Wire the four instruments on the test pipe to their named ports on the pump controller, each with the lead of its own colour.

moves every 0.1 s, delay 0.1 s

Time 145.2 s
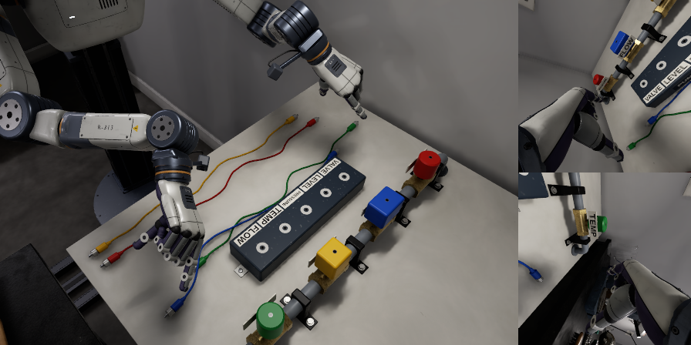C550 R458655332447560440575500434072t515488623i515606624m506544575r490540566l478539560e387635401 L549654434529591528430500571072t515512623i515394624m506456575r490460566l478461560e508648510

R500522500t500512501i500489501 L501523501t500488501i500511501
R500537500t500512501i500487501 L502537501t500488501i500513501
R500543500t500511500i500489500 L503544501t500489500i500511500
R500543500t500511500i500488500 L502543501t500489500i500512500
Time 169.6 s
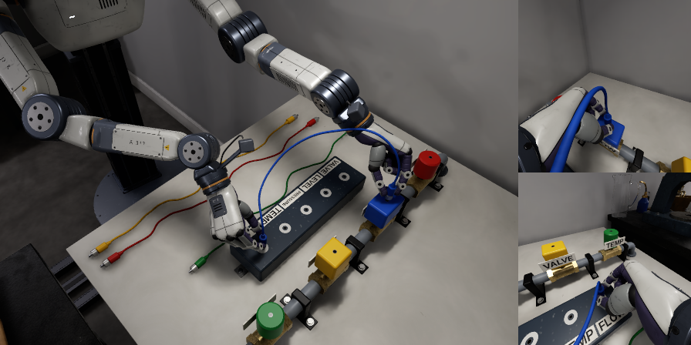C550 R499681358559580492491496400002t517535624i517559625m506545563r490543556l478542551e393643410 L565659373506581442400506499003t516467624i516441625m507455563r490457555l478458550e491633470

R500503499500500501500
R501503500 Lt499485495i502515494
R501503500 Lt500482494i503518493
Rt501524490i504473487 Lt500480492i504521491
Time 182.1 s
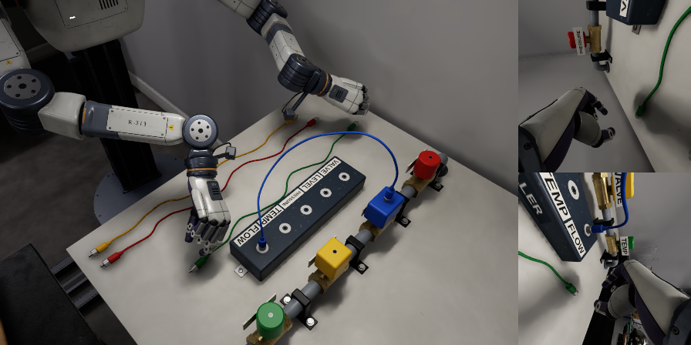C550 R468679355453575454569500428015t515525624i515568625m507544574r490540566l479539560e392623399 L567679461555560557428500569016t515475624i516431625m506456574r490459566l479461559e507653531

R493500498500502500500 L500500491500502500500 B501495509
R492500497500503500500 L499500489500503500500e502497494 B501495512
R490500495500503500500 L500500486500503500500 B501494514
R488500496500503500500 L500500485500503500500 B501492515
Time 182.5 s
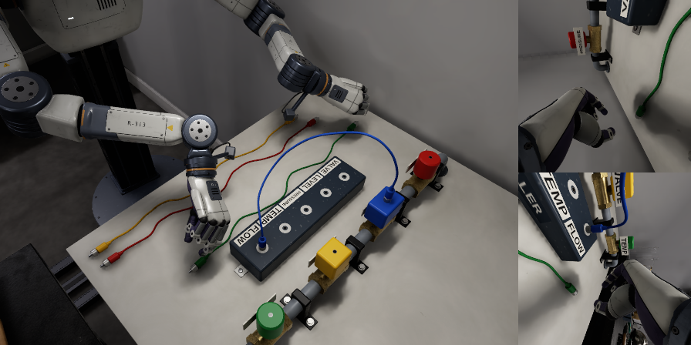C550 R468679355453575454570500428015t515525624i515568625m507544574r490540566l479539560e392623397 L567679461555560558428500569016t515475624i516431625m506456574r490459566l479461559e505653530

R486500495500504500500 L500500482500504500500 B501491517
R485500494500504500500 L499499480500505500500 B501491519
R485500493500505500500 L500500479500505500500 B501490520
R484500494500505500500e492498493 L501501478500505500500 B501489521
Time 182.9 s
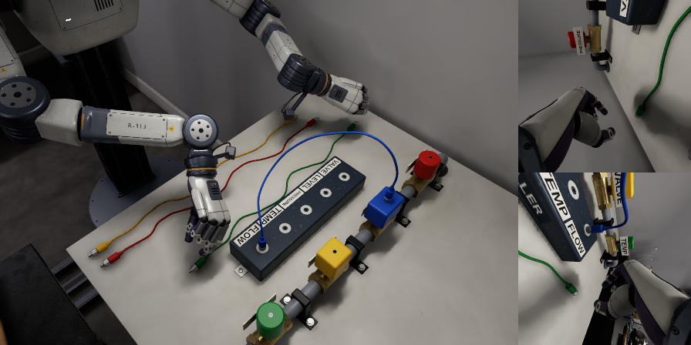C550 R468679355453575454570500428015t515525624i515568625m507544574r490540566l479539560e392624393 L567679461555560558428500569016t515475624i516431625m506456574r490459566l479461559e502653530

R484500493500505500500e490498493 L500501476500505500500 B501489523
R482500491500505500500e490497492 L500499475500505500500 B501489523
R483500492500505500500 L501499475500505500500 B501488524
R483500492500505500500 L501500475500505500500 B500488523
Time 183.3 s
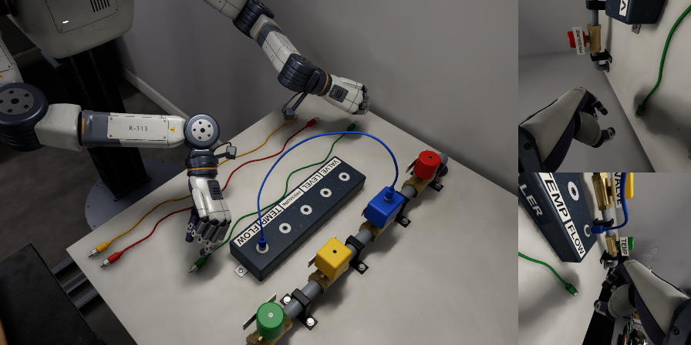C550 R468679355453575454570500428015t515525624i515568625m507544574r490540566l479539560e393623388 L567679461555560558428500569016t515475624i516431625m506456574r490459566l479461559e497653528

R483500492501505500500 L501500475500505499500 B500488523
R483500492500505500500 L501500476500505499500 B500489523
R484500492500505500500 L501500476500505500500 B500489522
R486500493500505500500 L501500478500505500500 B500490521
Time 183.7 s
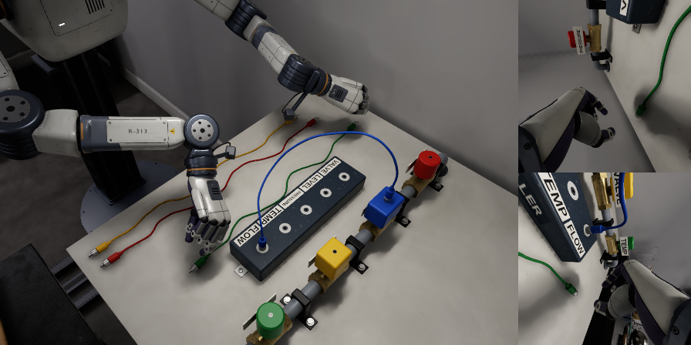C550 R468679355453576454570500428015t515525624i515568625m507544574r490540566l479539560e393623383 L567679461555560558428500569016t515475624i516431625m506456574r490459566l479461559e491653526

R487500493500504500500 L502500478500505500500 B499490520
R487500493500504501500 L502500480500504500500 B499491518
R488500493500504500500 L501500482499503500500 B499492516
R491500494500503500500 L501500484500503500500 B499493514
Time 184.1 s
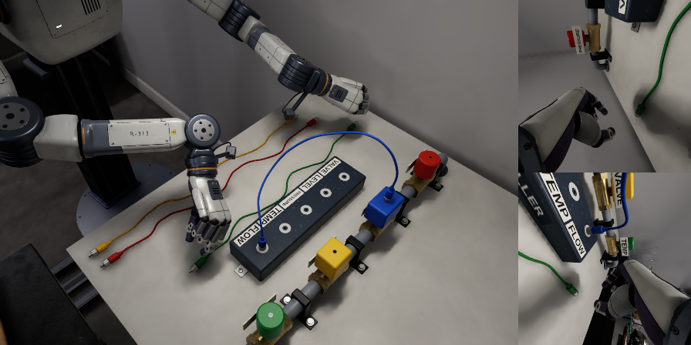C550 R468679355453575454570500428015t515525624i515568625m507544574r490540566l479539560e394623379 L567679461555560558428500569016t515475624i516431625m506456574r490459566l479461559e487652524

R492500495500503500500 L501501487500503500500 B500494512
R494500496 L501500488 B500495510
R495501497500502500500 L501500491500502500500 B499496507
L501500494 B499498505
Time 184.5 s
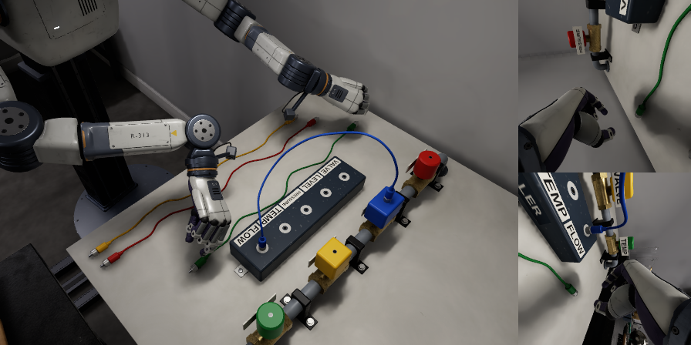C550 R468679355453575454570500428015t515525624i515568625m507544574r490540566l479539560e394624376 L567679461555560558427500569016t515475624i516431625m506456574r490459566l479461559e484651522

R498499499
R500500500
hold
L500500500
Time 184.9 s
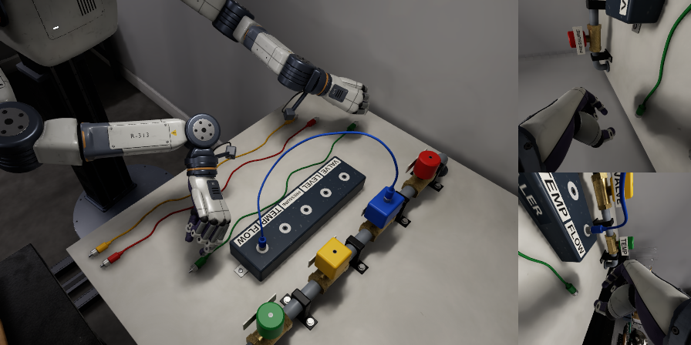C550 R468679355453575454569500428015t515525624i515568625m507544574r490540566l479539560e394624376 L567679461555560558428500569016t515475624i516431625m506456574r490459566l479461559e483651522

hold
hold
hold
R500500500
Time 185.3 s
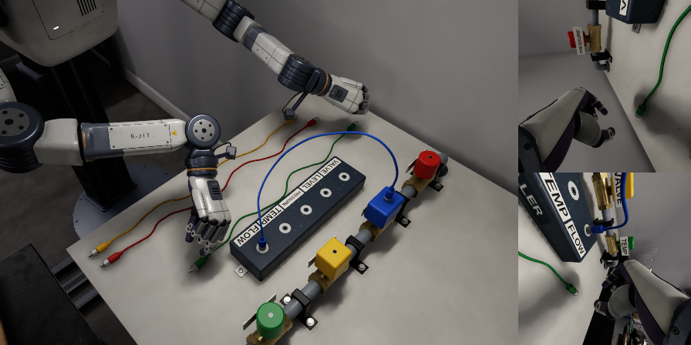C550 R468679355453575454569500428015t515525624i515568625m507544574r490540566l479539560e394624376 L567679461555560558428500569016t515475624i516431625m506456574r490459566l479461559e483651522

hold
hold
R499510500499499501500 L500510500
R499521500499497501500 L500520500500501500500
R498532500498495502500 L499532499500502500500
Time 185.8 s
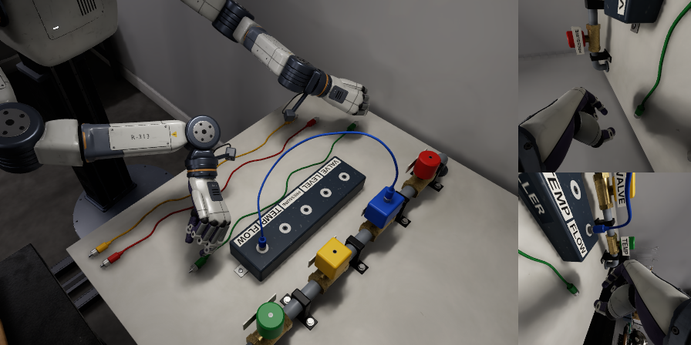C550 R468681355453575453570500429015t515525624i515568625m507544574r490540566l479539560e394624376 L567681461555560558428500569016t515475624i516431625m506456574r490459566l479461559e483651522

R498536499498495502500 L500536499500502500500
R498536500498496502500 L499536499500502500500
R499530500 L499530500
R500521500 L500521500
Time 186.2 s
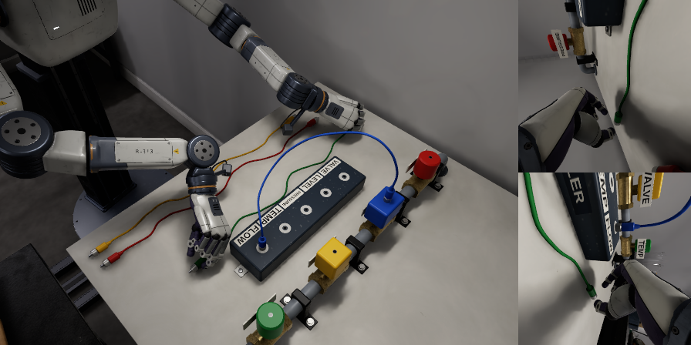C550 R467695355454572449574500433015t515525624i515568625m507544574r490540566l479539560e394631379 L567695461557560556430500571016t515475624i516431625m506456574r490459566l479461559e480655521

R500513500 L500513500
L500506500
R500502500
R500502500 Li499501500
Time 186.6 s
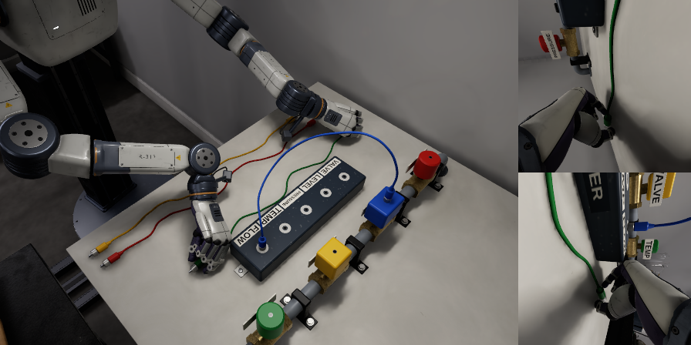C550 R467699355454572449574500433015t514526624i515568625m507544574r490540566l479539560e395634381 L567699461557560556430500571016t515475624i516431625m506456574r490459566l479461559e479656520

Rt501505500i500496500 Lt500495500i499504500
hold
Rt501505500 Lt500495500i500505500
Rt501505500i500496500 Lt501495500i501505500
Rt501505500i500496500 Lt501495500i501505500
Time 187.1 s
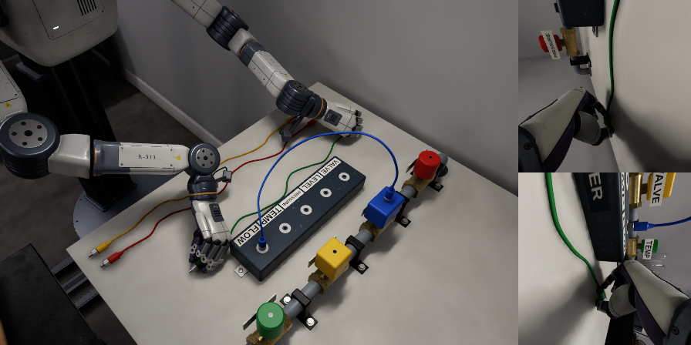C550 R467699355454572449574500433010t514529624i515566625m507544574r490540566l479539560e395634381 L567699461557560556430500571010t514470625i515435625m506456574r490459566l479461559e479656520

Rt501505500i500495500 Lt501495500i501505500
Rt501505500i501494500 Lt500495500i500505500
R500502500500500501500t501505500i501494500 Lt500497499i500504499
Rt501502500i501497500 Lt501490496i502510496m500500497r500500498l500500498
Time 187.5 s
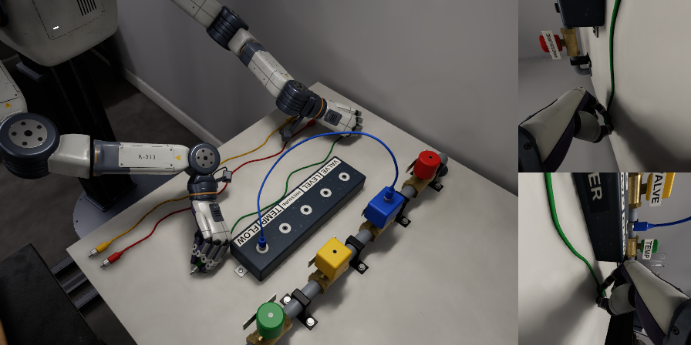C550 R467699355454572448574499433004t514534625i515563626m507544574r490540566l479539560e395634381 L567699461557560556430500571004t515466625i515438626m506456574r490459566l479461559e479656520

Rt501507497i501491497m500500499r500500499l500500499 Li502511496r500500497
Rt502514494i503484494m500500497r500500497l501500497 Lt501492497i501508497m500500497l501500497
Rt502519493i503480492 Lt501493498m500500497r500500497
Rm500500497r500500497l501501497 Lm500500497r500500497l501499498
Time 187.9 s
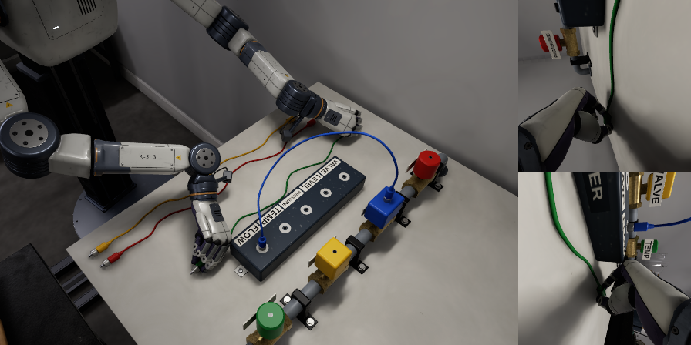C550 R467699355454572448574499433002t515536624i515562626m507544573r490540565l479539559e395634381 L567699461557560556430500571003t515466624i516439625m506456572r490459563l479461557e479656520

Rt502517494i503481493m500500497r500500497l501500497 Li501507498m500500497l500500498
Rm500500497 Lm500500497r500500497l500500498
Rm500500497r500500497l500500498
Lm500500497r500499497l500499498
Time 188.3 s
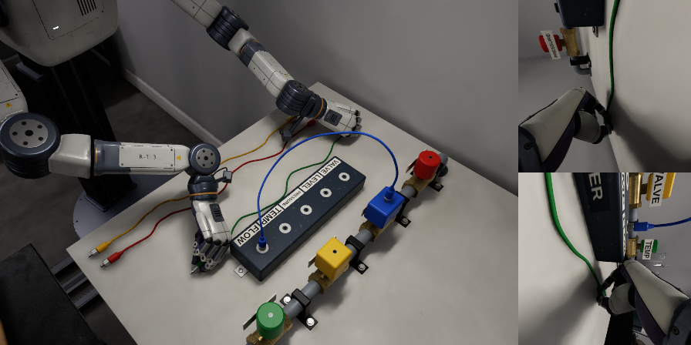C550 R467699355454572448574499433001t515536624i515561626m507544569r491540561l480539555e395634381 L567699461557560556430500571003t515466624i516439625m506456568r490460560l479460554e479656520

Rm500500497r499500497l500500498
Lm500500497l500499498
Rm500500497r500501498l500501498 Lr499499498
L501501499
Rm500500497
Rm500501498r499501499l500501499
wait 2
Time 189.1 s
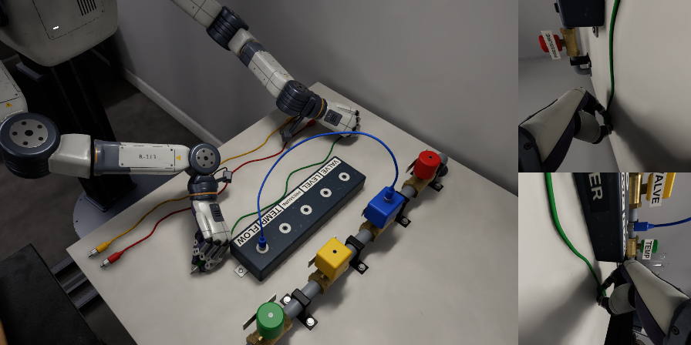C550 R467699355454572448574499433002t515536624i515561626m507545563r490541557l478541551e395634381 L567699461557560556430500571003t515466624i516439625m507456564r490458556l478459551e479656520

R499491500500501497500t503524490i505475489r500502499l500501500e495492493 L498489498498500500500t501489497i502511497r500499500l500499500
R498480500500502493500t503526489i505473488e493488488 L495477495496499500500t501488496m500499499
R498466498501504488500t503523491i505476490 L492463492492498501500i502512496
R498462498502505485500t502515495i503484494 L489457489488497501500r500499499
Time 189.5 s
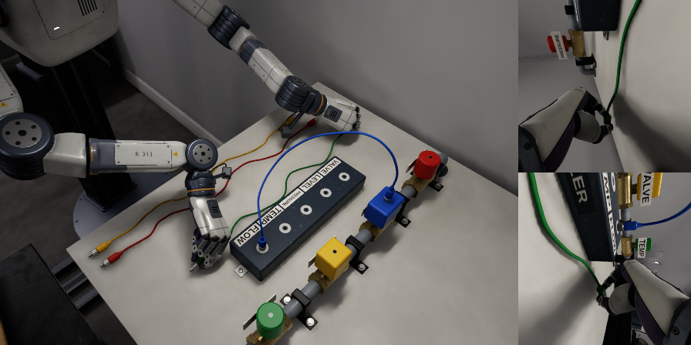C550 R467694355457575449573495432001t514536624i515561625m507545563r490543556l478542551e393632378 L566694459556562554429502571003t515465624i516439625m507455563r490457556l478458551e479656521

R499462495503505483500t502511496i502487496 L487457486484496502500
R500467494503505482500 L486461483482495503500e503497500
R500470493504505482500 L486464482481495503500e502497497
R501471494504505482500 L486465482481495503500
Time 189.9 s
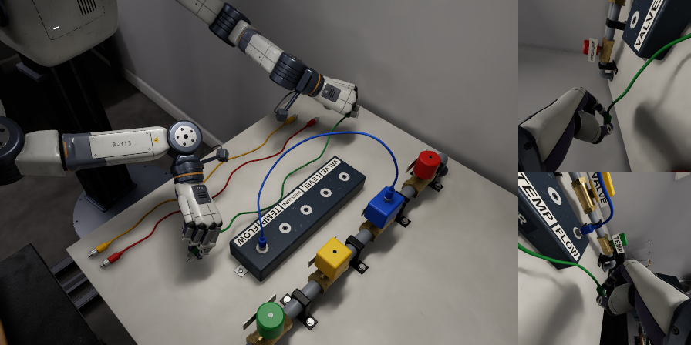C550 R467681353473585454565481427002t515535624i515561626m507545563r490543556l478542551e386627372 L560678453551575542425515565003t515466624i516440625m507455563r490457556l478458551e480655522

R501470494505505482500 L485464483480495503500
R500471494505505481500e483493489 L485464483480495503500
R499472493504506481500 L486466482480495504500
R500472493504506482500 L485469479480495504500
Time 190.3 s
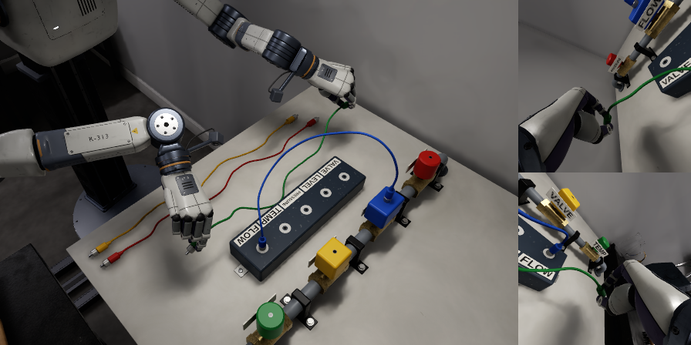C550 R468669351493592461554470421002t515535624i515561626m507545563r490543556l478542551e379625367 L554665446546586524420528554003t515466624i516440625m507455563r490457556l478458551e480655520

R501473493505505482500 L485472476481495505500
R502474493505505482500 L484477473481495505500
R503477490506506482500 L483480469481495506500
R506479487506506483500 L483485465482495507500
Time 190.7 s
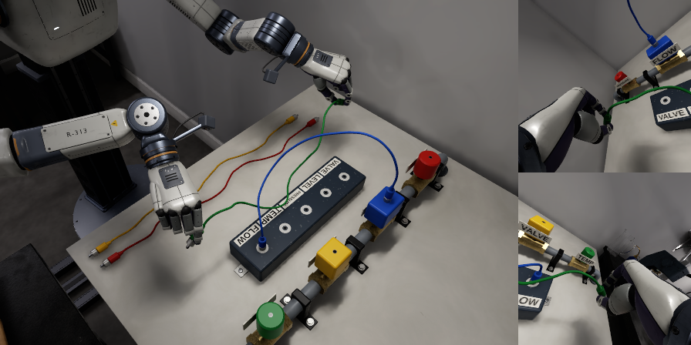C550 R469658349513593466539464415002t515535624i515561626m507545563r490543556l478542551e373623364 L548654435538592502415534540003t515466624i516440625m507455563r490457556l478458551e478655513

R509481483507506483500e494497497 L483489462483495509500e496493475
R511484480508506484500 L483493459483495509500e500489480
R514487477509506484500 L482495458483495509500e504486484
R516490476510506484500 L481496456482496510500e506484486
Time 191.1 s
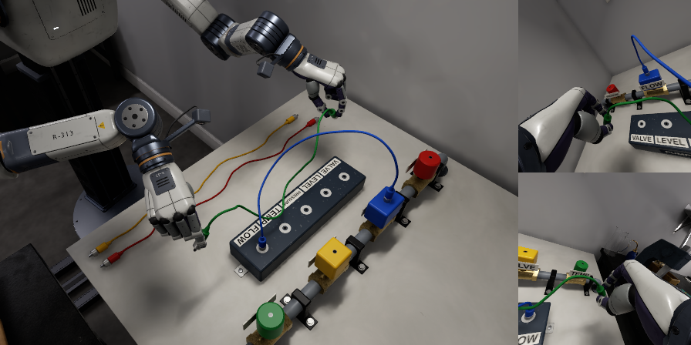C550 R474651342532591474523465409002t515535624i515561626m507545563r490543556l478542551e370623363 L540650419528594482409532525003t515466624i516440625m507455563r490457556l478458551e476653503

R517492474511506485500 L482498457482496510500t503486496i502513496e507483487
R519493472511506485500 L481500456482496511500e499489482
R520495472511506486500t501514496i502486495 L479505456483495511500t502488496i501511496e488498475
R519495472511507486500t502517495i503483494 L477511456483495511500e480504472
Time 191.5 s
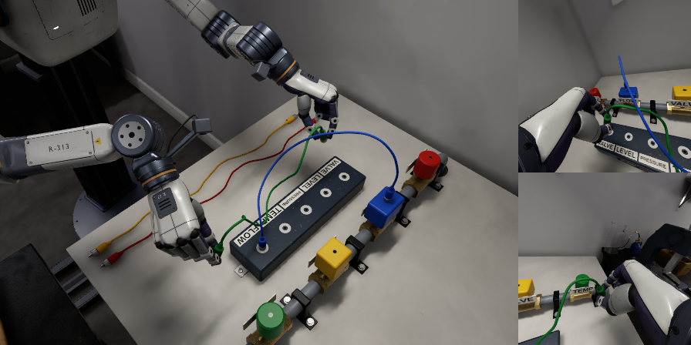C550 R482648332549586483509476403002t515535624i515561626m507545563r490543556l478542551e372623364 L532649401516591461404523513003t515465624i516439625m507455563r490457556l478458551e478647497

R519495471511507485500t502519493i503480492 L475521460485495511500i502512496e477509476
R519495471511507485500t503522492i504478491 L474530464488495510500e476511480
R518498472511506485500t504524490i505475489 L474537470491495510500e478511485
R517501473511506486500t504527488i505473487 L475540475492496509500e486508492
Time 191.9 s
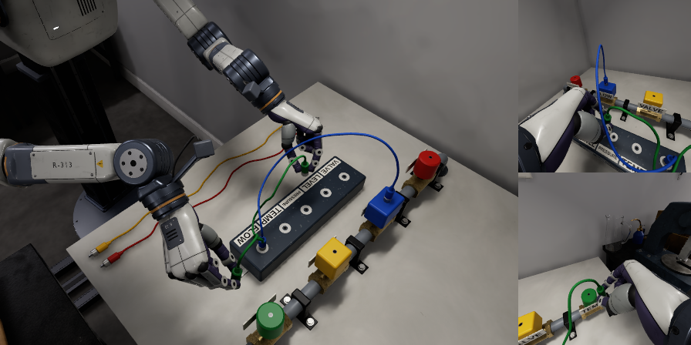C550 R489646320564577491497491400002t514536624i515561625m507545563r490543556l478542551e378624367 L522658385507584446401510503003t515465624i516440625m507455563r490457556l478458551e469650487

R510514479507504490500 L480540481494497507500e492506498
R503525487503502495500 L486539487496498505500e498503501
R499527495 L492530493498499503500e499502502
R499519499t504519493i502480492 L497520498e499503502
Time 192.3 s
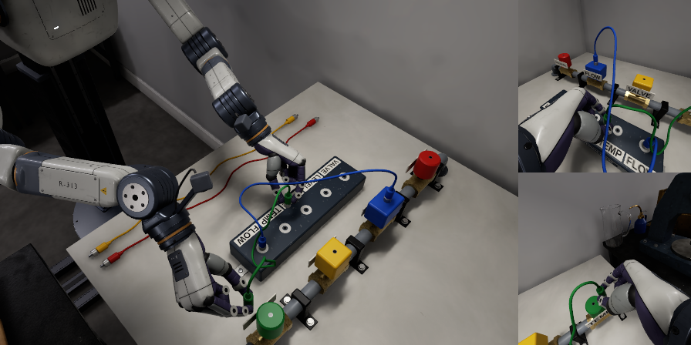C550 R493652313572569494492500400001t513536624i517560625m507545563r490543556l478542551e382625369 L514674378501580440400501499003t515465624i516439625m507455563r490457556l478458551e465652485

R500509501t504511497i500488496 L499510500e499502501
Rt505512496
L500500500
hold
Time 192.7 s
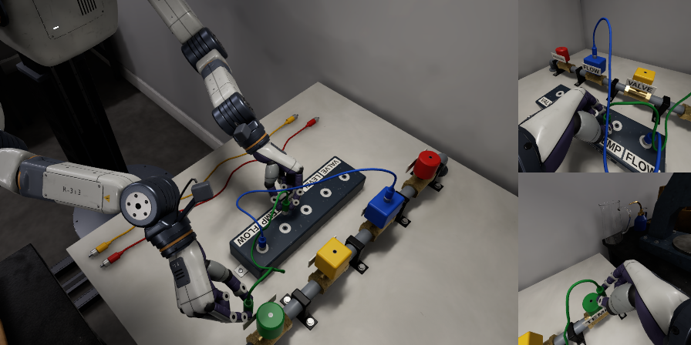C550 R493655313572569494492500400002t515535624i515561625m507545563r490543556l478542551e382627370 L514678378501580440400500499003t515465624i516439625m507455563r490457556l478458551e465653486

hold
hold
R507501500501500500500 L500500495
R513503501 L500501490e502491491
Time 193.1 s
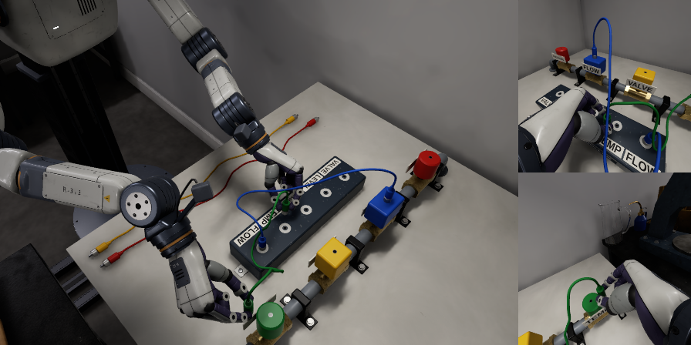C550 R493656313572569494492500400002t515535624i515561625m507545563r490543556l478542551e382627370 L514678378501580440400500499003t515465624i516439625m507455563r490457556l478458551e465653486

R519503502 L500502486501500500500e502487488
R519504502 L500503486e502486487
R517503501 L500503488e501488489
R510505501501501500500 L500504492e501491493
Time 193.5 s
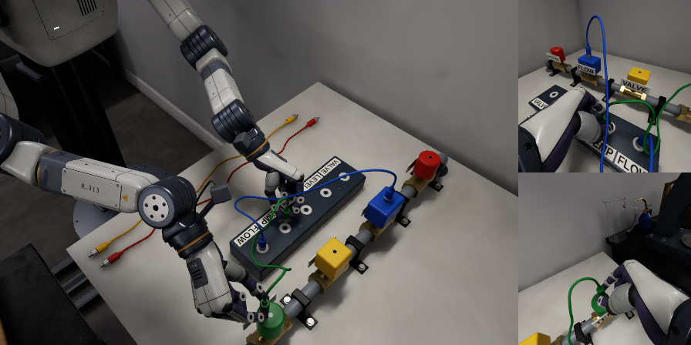C550 R499657314572569495492501400002t516535624i515561625m507545563r490543556l478542551e390626374 L514678373501580440400500499003t515465624i516439625m507455563r490457556l478458551e465649481

R505504500 L499504496500500499500e502494497
R502505500t501513496 L499504498e503496499
R501505500 L500504500e504497501
R500505500 L500505500e504497501
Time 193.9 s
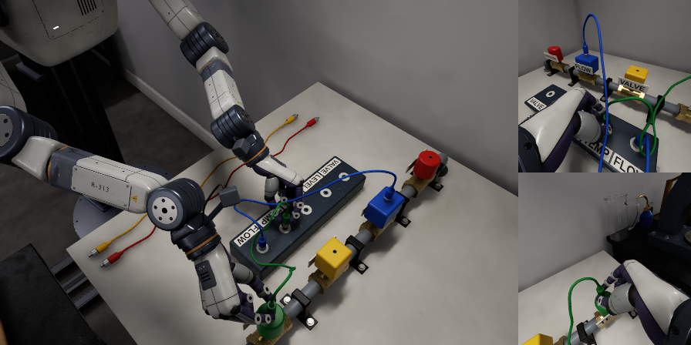C550 R502659314572569495491502400002t515535624i515561625m507545563r490543556l478542551e394625377 L514680371502580441400501498003t515465624i516439625m507455563r490457556l478458551e466646480

R500504500 L500505500e503497501
R500505500 L500505500e503497500
Rt501514495i502486495
R500504499500500500500t502517494i503484494 Lt501486495i502515495
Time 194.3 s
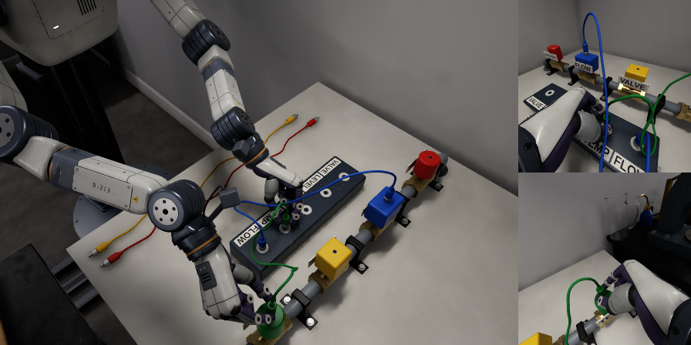C550 R502660314572569495491501400002t515535624i515561625m507545563r490543556l478542551e395625377 L513681371502580440400501499003t515465624i516439625m507455563r490457556l478458551e467645480

Rt502520493i503481493 Lt501483494i502518493
Rt502522491i504478491 Lt502480493i503520492
Rt502525490i504476490 Lt502478491i504523490
Rt503527488i505474488 Lt503475490i505525489
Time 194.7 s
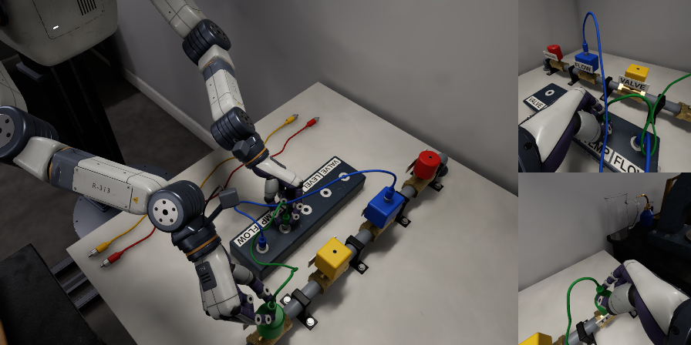C550 R502660314572569494491501400002t515535624i516560625m507545563r490543556l478542551e395626377 L513681371502580440400501499002t515465624i516440625m507455563r490457556l478458551e468645480

R500504499500500499500 L501504499t503474489i503526488
R500505498500500498500 L502505499
R500508498500500498500 L501508499e503497500
R500510499 L501509500e505496500
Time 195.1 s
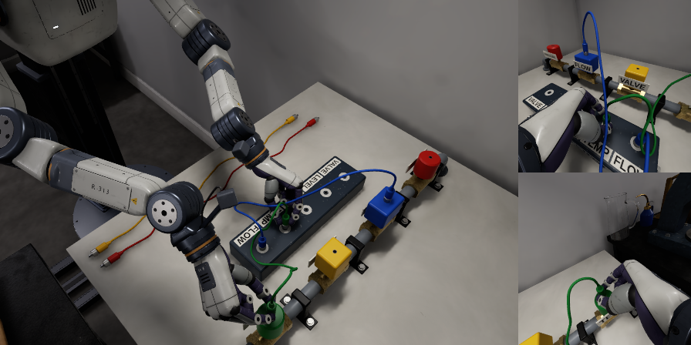C550 R502660314574568495491501400001t515536624i516560625m507545563r490543556l478542551e394626377 L513682371502580440400501499002t514464624i516440625m507455563r490457556l478458551e467645480

R501510499 L501510500
hold
R501509499
hold
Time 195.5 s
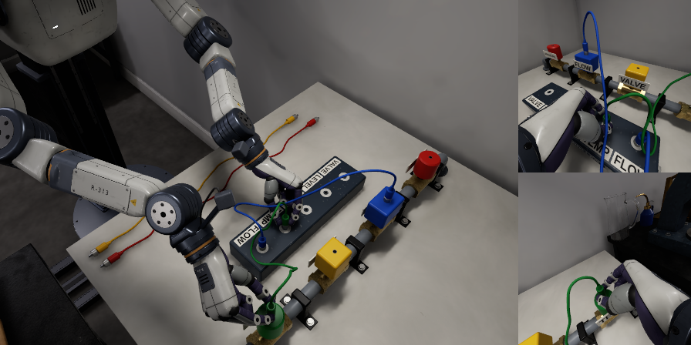C550 R502661314574567494492501400001t516536624i516561625m507545563r490543556l478542551e394627377 L513682371502580440400502499002t515464624i516440625m507455563r490457556l478458551e469643480

L501508499
hold
Rt503530486i506469485 Lt504470486i506530486
R501511499t504534482i507465481 L501510499t505465482i507534482
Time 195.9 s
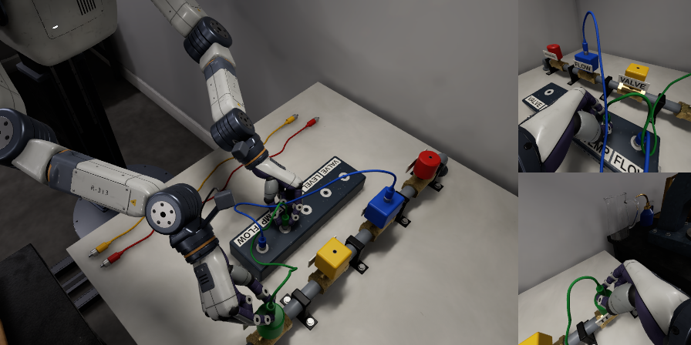C550 R502661314574567494492501400001t516536624i516561625m507545563r490543556l478542551e394627377 L513682371502580440400502499002t515464624i516440625m507455563r490457556l478458551e469643480

R501513499t504535481 L501512499i507534481e501498499
R501515499i507464480 L501514499t505465482i507535481e502497499
R502516499 L501515499e501497499
R502516498 L501516499e499500499
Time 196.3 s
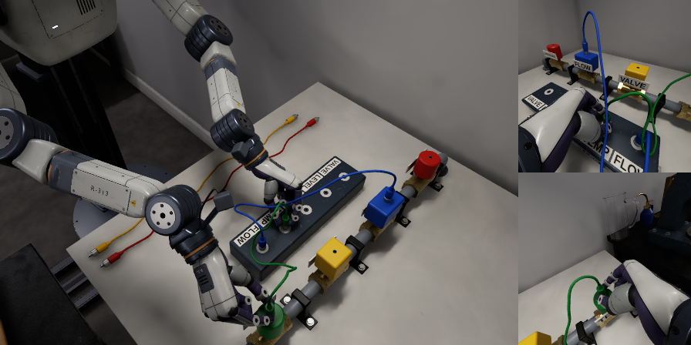C550 R502662314574567494492501400001t516537624i516561625m507545563r490543556l478542551e394628377 L513682371502580440400502499001t516464623i516440625m507455563r490457556l478458551e470642480

R502517498 L501518500
R501518498 L501519500
R501520498 L502520499
hold
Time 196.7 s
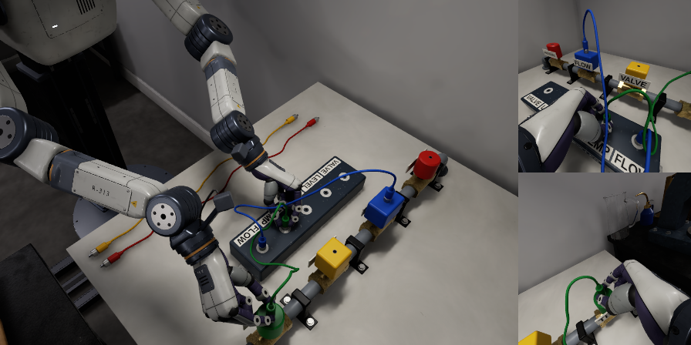C550 R502662314575566494492500400001t517537623i517561625m507545563r490543556l478542551e394628378 L513684371503579439400502499001t516463623i516440625m507455563r490457556l478458551e470642480

L501517499
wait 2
R501512498t502532484i505466482 L501510499t503468484i506533483l500500499
R501505499t502530485i505468483 L501504500t502469485i505532484
R500501499t502529486i505469485 L501500500t502471486i505530485
